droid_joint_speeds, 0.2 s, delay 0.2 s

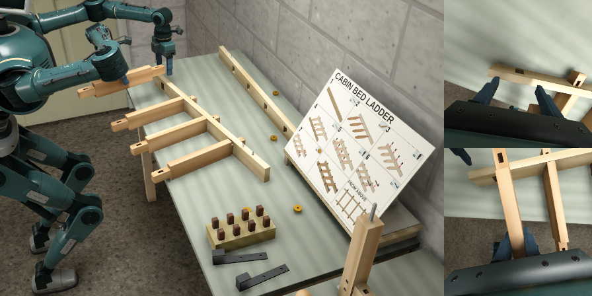R joints 110 28 -96 123 87 -81 81, 386 -41 133, 33 8 -94, 27 -96 2, 23. L joints 97 10 -93 58 99 -93 -118, 564 50 105, -4 -1 -100, 23 -97 0, 75. Torso joints 268. Base. Camera 199 -1590 964, 28 75 -60, 94 -35 0

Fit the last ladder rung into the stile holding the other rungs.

[-0.15, -0.20, -0.21, -0.01, -0.28, 0.14, 0.24, 1.00, 0.00, 0.00, 0.00, 0.01, 0.00, 0.00, 0.01, 0.32, 0.000, 0.000, 0.000, 0.00]
